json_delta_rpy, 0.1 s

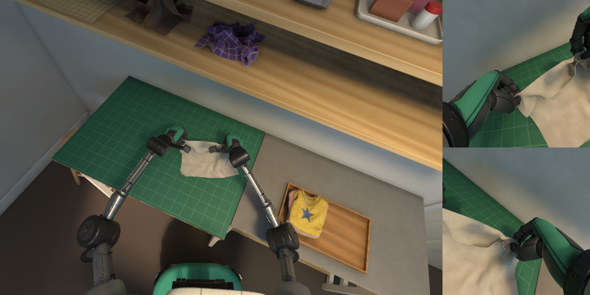R 703 -61 124, 18 15 -97, 98 -12 16, 0, tips 16 45 121, 21 60 125, 4 59 125, -13 54 122, -27 56 109. L 712 134 128, 13 -22 -97, -97 17 -17, 0, tips 15 -45 122, 22 -57 126, 3 -58 125, -13 -52 121, -27 -54 109. Base. Camera 209 53 1007, 48 -9 -87, 2 -99 12

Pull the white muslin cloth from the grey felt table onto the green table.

{"right": {"position": {"x": 3.7, "y": -0.1, "z": -2.8}, "rotation": {"roll": 0.0, "pitch": -0.2, "yaw": 0.0}}, "left": {"position": {"x": 4.0, "y": 0.4, "z": -2.4}, "rotation": {"roll": 0.0, "pitch": -0.3, "yaw": -0.1}}}
